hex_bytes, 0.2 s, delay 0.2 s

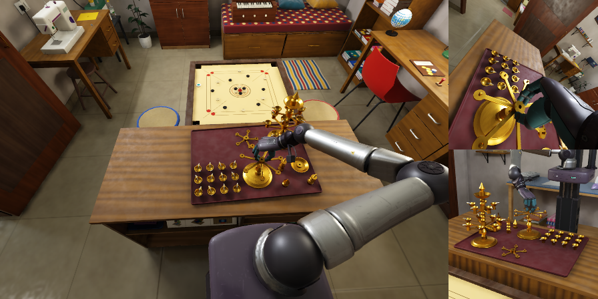R 169 762 493, -6 100 2, -96 -6 27, 21, tips 15 25 124, 24 61 126, 7 60 125, -10 43 56, -22 42 51. Base. Head -6 54. Camera 1712, 0 81 58, 100 0 0

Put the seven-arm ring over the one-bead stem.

8058007FD8117FE7E4F00800800800800800800800800800800800800800800800800800800800800
